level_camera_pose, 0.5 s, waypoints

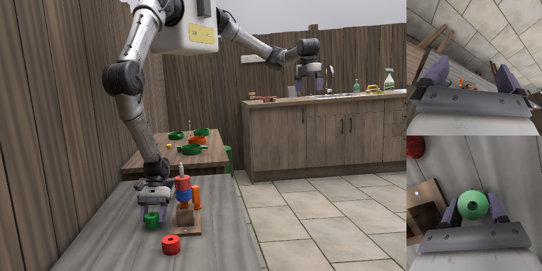R -201 437 930, -9 88 -47, -98 0 19, 53. L 459 62 1318, -1 100 -3, 51 -3 -86, 94. Base. Camera 1188, -1 18 98, 100 7 0
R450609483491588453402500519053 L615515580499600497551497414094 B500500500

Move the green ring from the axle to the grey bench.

R450612482492588453402500518070 L615515580499600496551497414094
